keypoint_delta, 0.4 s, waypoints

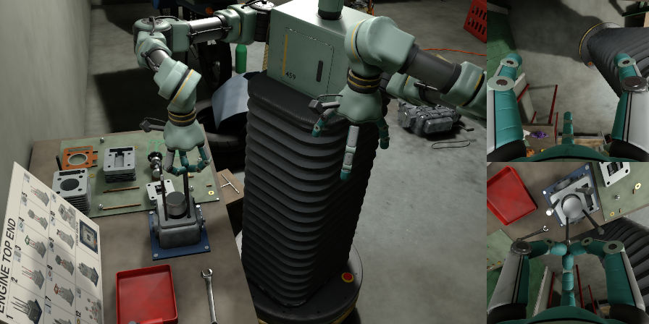R -113 728 852, 1 100 2, 67 -2 74, 5, tips 0 -11 131, 10 6 131, -9 5 132. L 236 585 765, 0 100 0, -72 0 70, 142, tips 0 82 147, 71 -41 147, -71 -41 147. Base. Camera 971, 2 63 77, 100 -3 0

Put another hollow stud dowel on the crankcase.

R500506500506500502494500498t500513490i484491485m517491485 L500500500499500500499500500 B500500500
